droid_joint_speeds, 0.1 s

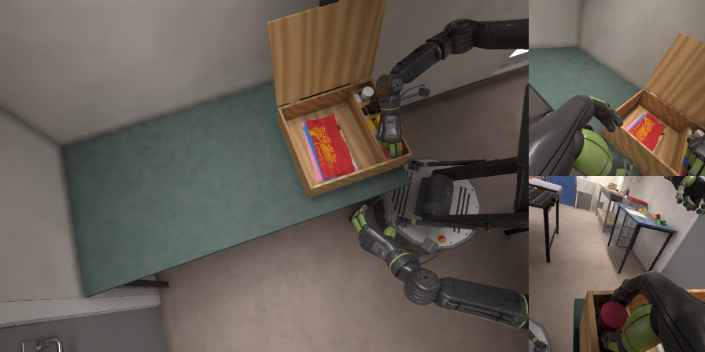R joints 63 9 -76 69 109 -68 -45, 399 111 114, -38 11 -92, -13 98 16, 35, tips 15 20 125, 24 71 125, 6 70 125, -10 43 56, -22 42 51. L joints 45 93 -54 88 153 -50 -10, 451 420 288, 4 -81 -58, -100 -5 1, 46, tips 15 -17 125, 24 -77 125, 6 -77 125, -10 -40 66, -21 -39 59. Torso joints 472. Base. Camera 648 696 1194, 13 -30 -95, -95 -32 -3

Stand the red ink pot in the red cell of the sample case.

[0.00, 0.00, 0.00, 0.00, 0.00, 0.00, 0.00, 0.59, 0.000, 0.000, 0.000, 0.003, 0.011, 0.000, 0.000, 0.012, 0.000, 0.000, 0.000, 0.000, 0.000, 0.000, 0.000, 0.00, 0.00, 0.00, 0.00, 0.00, 0.00, 0.00, 0.53, 0.000, 0.000, 0.000, 0.000, 0.000, 0.000, 0.000, 0.000, 0.000, 0.000, 0.000, 0.000, 0.000, 0.000, 0.000, 0.000, 0.000, 0.000, 0.00]
